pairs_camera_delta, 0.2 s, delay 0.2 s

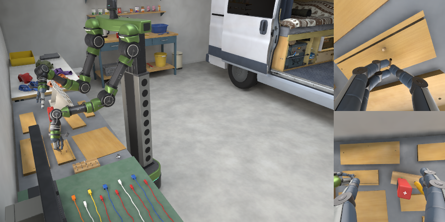R -887 -52 1884, -19 96 22, -55 -29 79, 126, tips 0 -75 146, 12 74 147, -12 74 147. L -716 251 1779, -1 84 54, -2 54 -84, 0, tips 0 8 145, 12 -9 147, -12 -3 145. Base. Camera 1045, -1 -90 -43

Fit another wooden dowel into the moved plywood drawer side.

R: position x=+0 y=+0 z=+0 thumb thumb_x=+0 thumb_y=+1 thumb_z=+0 index index_x=+0 index_y=+0 index_z=+0 middle middle_x=+0 middle_y=-1 middle_z=+0 | L: position x=+1 y=+5 z=+1 rotation rx=-0.4 ry=-0.1 rz=-0.1 grip=+1 thumb thumb_x=+0 thumb_y=-1 thumb_z=+0 index index_x=+0 index_y=+6 index_z=-3 middle middle_x=+0 middle_y=-2 middle_z=+1 | base forward=+0 left=+0 turn_left=+0.0
